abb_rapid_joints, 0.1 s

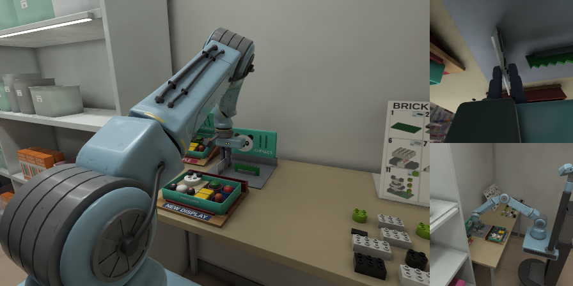R joints 2 59 29 72 -48 65 14, 680 143 48, 0 0 -100, 0 -100 0, 12. Torso joints 523. Base. Camera -58 -221 367, 84 46 -30, 47 -88 -3
MoveAbsJ [2.0,59.1,29.1,72.4,-48.0,65.5,14.0], vmax, fine, tool0;
g_MoveTo 12.2;
Set_torso [522.7];
Set_base [0.0,0.0,0.0];

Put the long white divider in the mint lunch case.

MoveAbsJ [2.0,59.1,29.2,72.4,-48.0,65.5,14.0], vmax, fine, tool0;
g_MoveTo 0.2;
